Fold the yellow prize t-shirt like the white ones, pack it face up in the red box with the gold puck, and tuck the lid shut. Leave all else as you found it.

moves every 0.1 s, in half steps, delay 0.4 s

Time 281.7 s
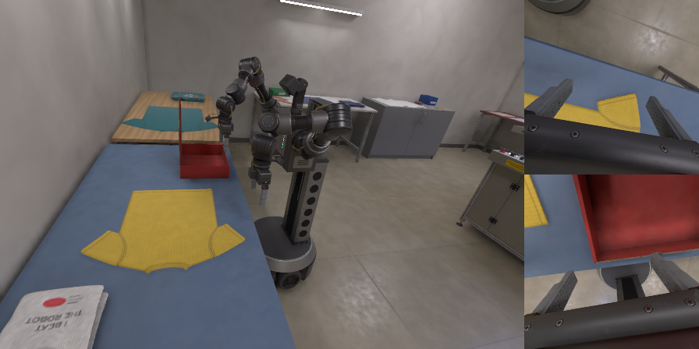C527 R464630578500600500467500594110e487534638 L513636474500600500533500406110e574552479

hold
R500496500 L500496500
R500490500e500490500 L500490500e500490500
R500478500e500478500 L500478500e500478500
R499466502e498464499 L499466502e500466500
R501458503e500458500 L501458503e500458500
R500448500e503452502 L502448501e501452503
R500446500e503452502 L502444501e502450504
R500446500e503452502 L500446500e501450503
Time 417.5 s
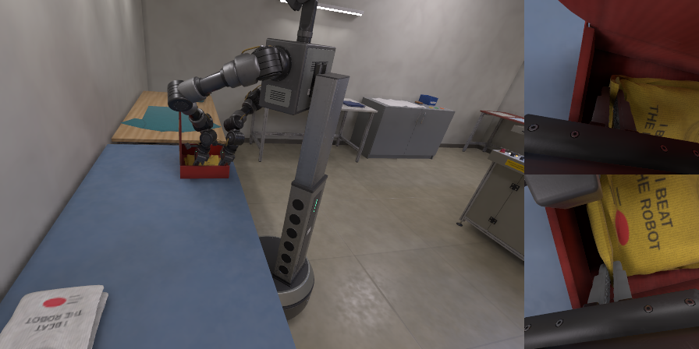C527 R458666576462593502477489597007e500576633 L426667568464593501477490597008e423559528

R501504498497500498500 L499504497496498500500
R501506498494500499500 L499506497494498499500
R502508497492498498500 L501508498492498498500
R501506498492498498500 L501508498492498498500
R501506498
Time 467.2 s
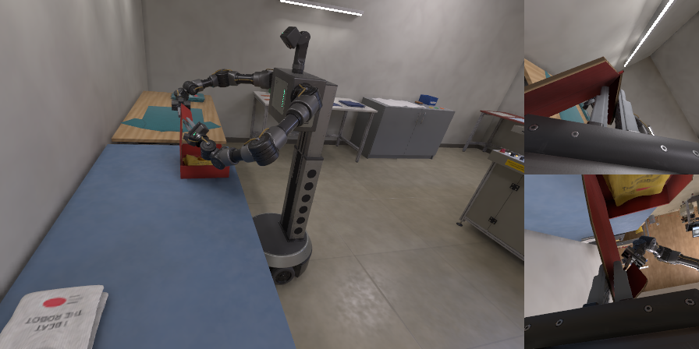C527 R394612631524534409597500525008e441565720 L418596566436464568561423516011e514594493

L503500502506500471500
L504498500508502465515
L506494501510502461500
L504490500510500461511
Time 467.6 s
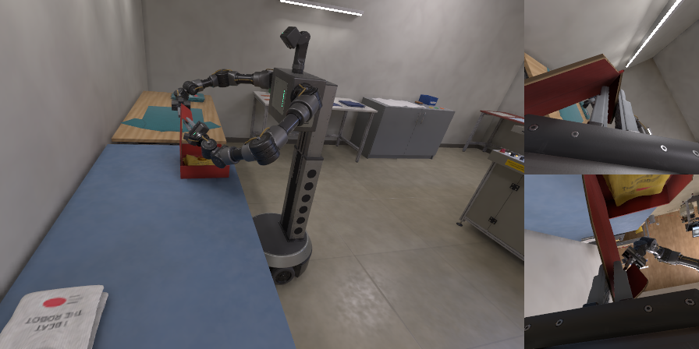C527 R394612631524534409597500525008e441565720 L418596566434467568556419515011e514592491

L504490500509500463500e507460481
L502490501509500466508e503458483
L500490500508500468500
L502492501507500474504
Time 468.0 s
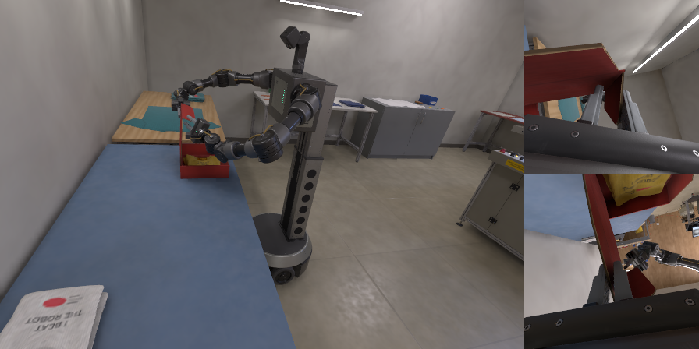C527 R394612631524534409597500525008e441565720 L419595567429479567537408510026e517587487

L502492501505500480500
L500494500504500486500
L500496500501500491500
hold
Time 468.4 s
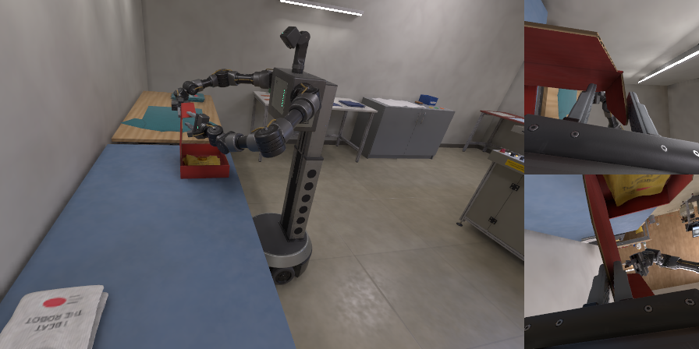C527 R394612631524534409597500525008e441565720 L419593567425492565514401504046e518579483

hold
hold
L500500500500502500540
L500500500500502500540
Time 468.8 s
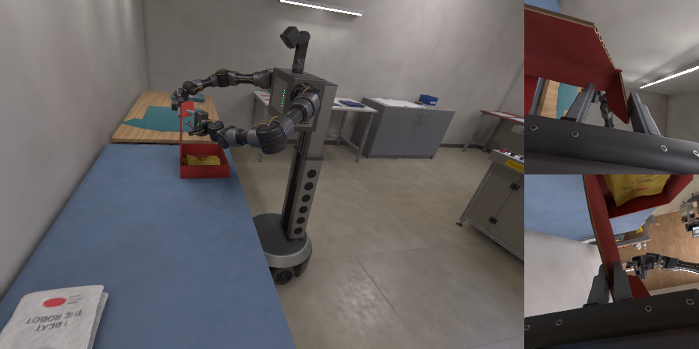C527 R394612631524534409597500525008e440565720 L420592567424498565503400501050e519576482

L500500500500500500540
L500500500502500501540
hold
hold
hold
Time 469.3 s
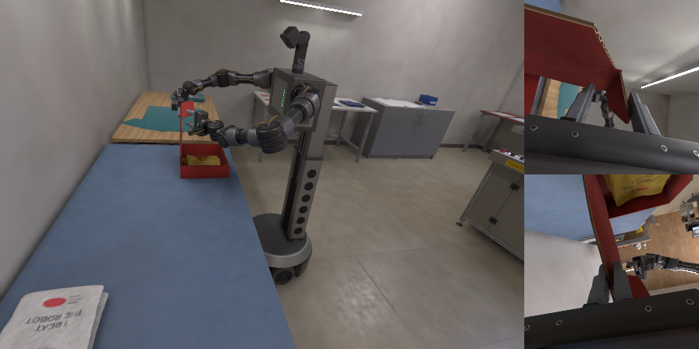C527 R394612631524534409597500525008e440565720 L420592567425499566502400501052e519576482

hold
hold
hold
R502498501 L514500497
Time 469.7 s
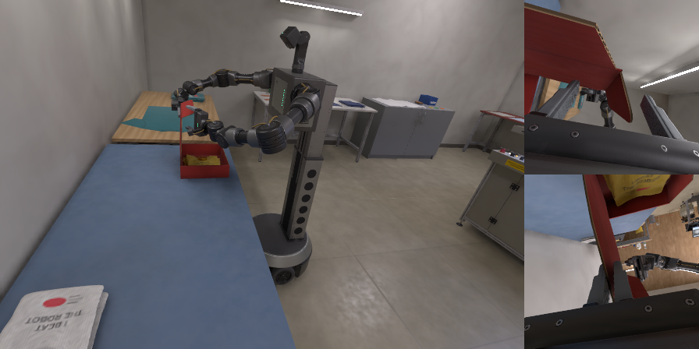C527 R394612631524534409597500525008e441565720 L420592567425498566503400500092e519576482

R502498501500498504500 L528500489500500500495
R501496503499496506500 L542500474
R501494503499496506500 L546500460497500501489
R499494502499498506500 L539502456491504506500
R499494502500498504500 L527502460483508513494
L514502466477510519500
R499498502 L508502472472512523494
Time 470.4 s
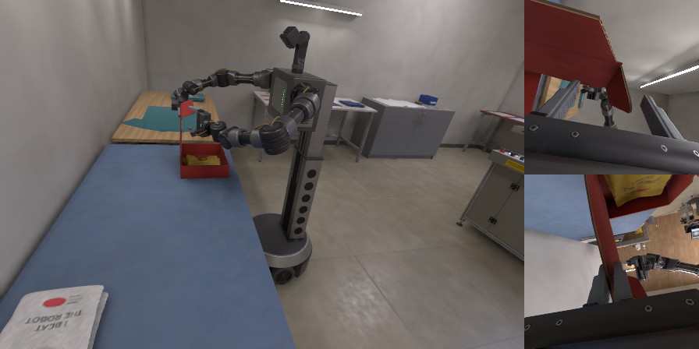C527 R394612631524534409596502527008e440565720 L424592565425498566503400500087e523576480

L508504472470512522500
L507506469469512523494
R502498501 L508506468470512522500
R501498503 L507508466470514522494
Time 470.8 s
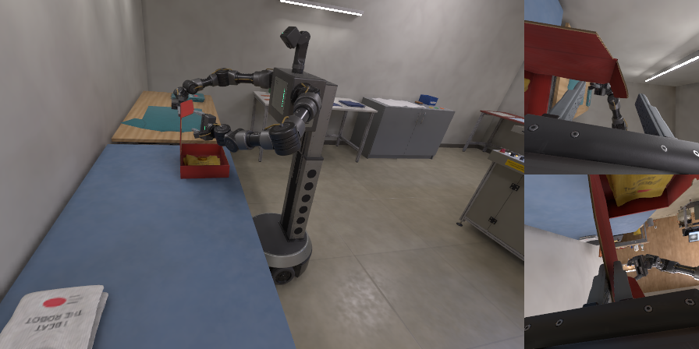C527 R393611631525535409596505528008e440564720 L430593557427499568508401508075e531573476

R499498502 L504506467470514522500
R499498502 L503508469469514523493e497476498
L502508471469512523500
L502510473470512522494
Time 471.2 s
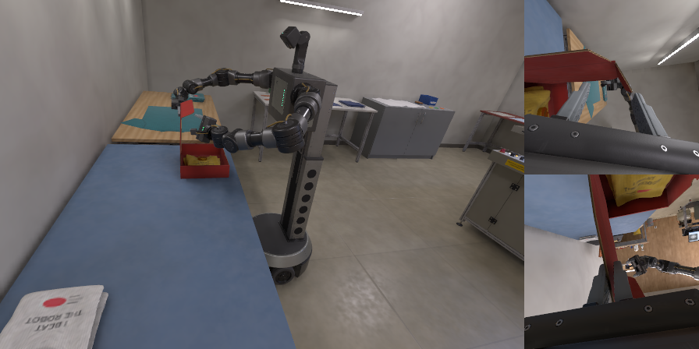C527 R393611631525535409596505528008e440564720 L432594551433503574527408528063e534570475

R502498501 L500510477470512522500
R501496503 L498510480472514523497
L495508485474514524500
R499498502 L493508489474516524497
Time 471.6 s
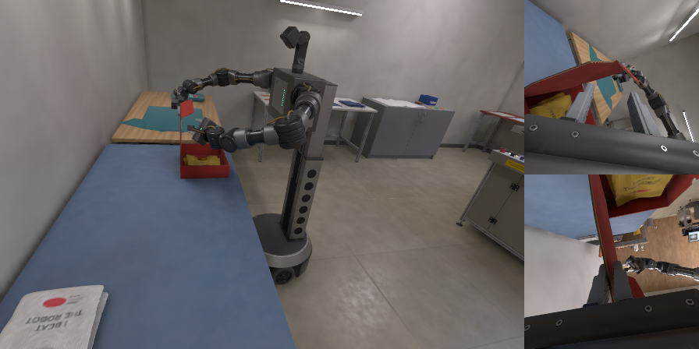C527 R393611632525535409596505528008e440563720 L432595544439509579543421543050e534565474

L489508491475518525500
R499498502 L486508489478520524500
L483508490480522525500
R499496502 L480508487480522525496
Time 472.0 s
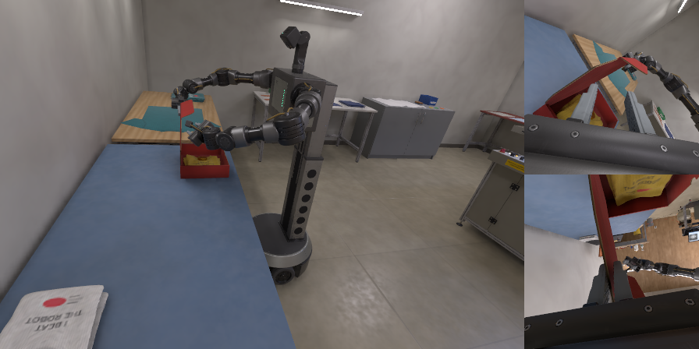C527 R393610632525535409596505528008e440563720 L432597540444516581559438552041e533562474

L479510489478522524500
R501496503 L477510488478522524500
L480510490478522524500
L480510490480520525495
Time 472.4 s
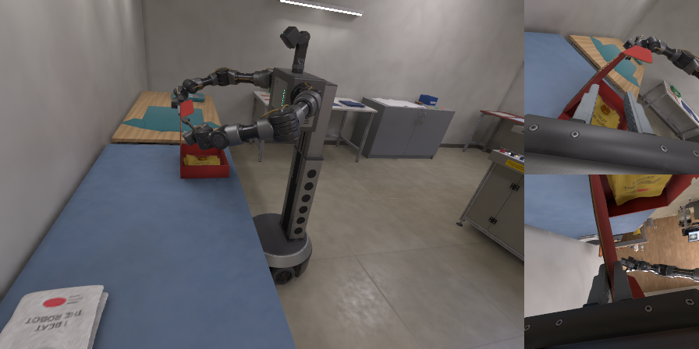C527 R393610632525535409596505528008e440563720 L429599538452520586575458551038e527561476

R499498502 L484510492480520525500
L487512494480520525500
R499496502 L490512501481520523500
R501496503 L492516514484516518496
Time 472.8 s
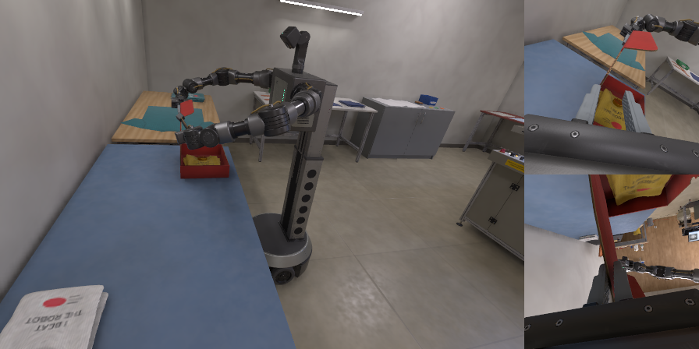C527 R393609632525535409596505528008e441563721 L426601536461524589586476545034e518558480

R500494504 L489520538489510510500
R500494504 L483520555495504504491
L484518556
R499496502 L488512539
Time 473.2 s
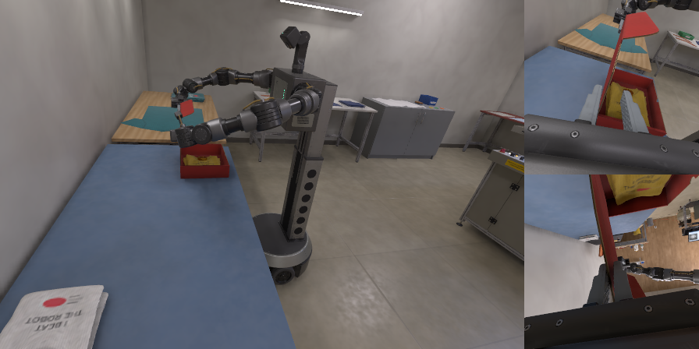C527 R393609633525535409596505528008e440562721 L422603534469532590595499532029e511556484

L495508520
hold
hold
hold
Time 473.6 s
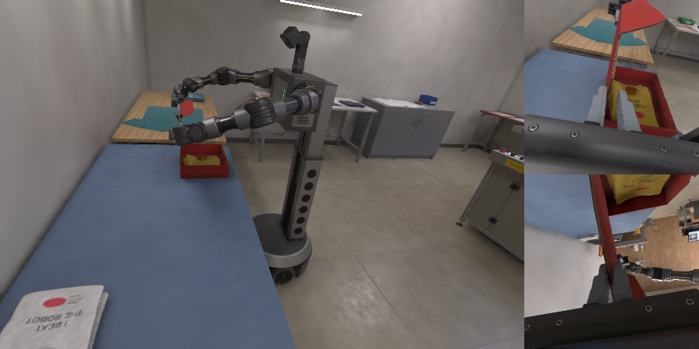C527 R393608633525534409596505528008e441562721 L419607543472534590596505528016e505556488

hold
R499500502500500500492 L497500501500500500484
L496498500501500498500
hold
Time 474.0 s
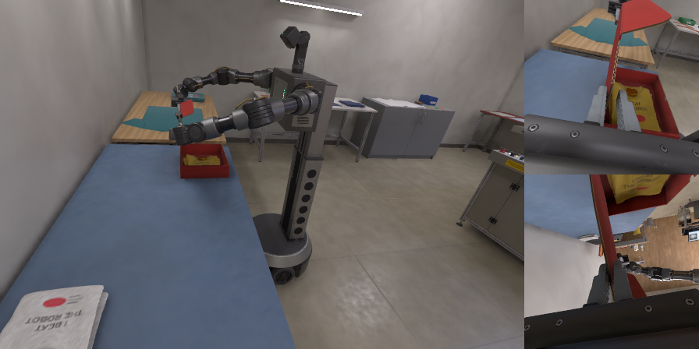C527 R393608633525535409596505528008e441562721 L419608546472534590596505528016e504557489

R502500501498502499500
R502500501498506499500 L502500501500496500500
R503500502498510499500 L503500502500490500500
R506500501500514500500 L507500504500484500500
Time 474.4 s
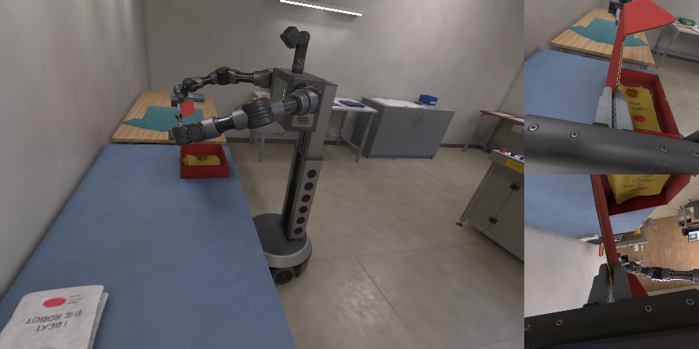C527 R393608634525535409596505528003e441562721 L418608546472534590596504528002e504557489

R508500502498520499500 L507500504502480501500
R511500502498528499500 L509500505502472501500
R513500501498532499500 L510500506502468501500
R513500501498536499500 L512500507502464501500
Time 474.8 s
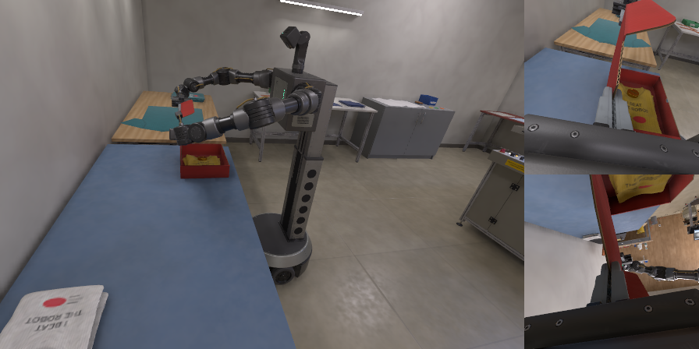C527 R393608634521534408597504523002e442562723 L418608546469534589595504532002e505557488

R514500499498536499500 L510500506503464499500e537494478
R513500498498536499500 L509500508503464499500e533494481
R514500497498534499500 L509500508503464499500
R512500496497534501500 L509500508502464501500
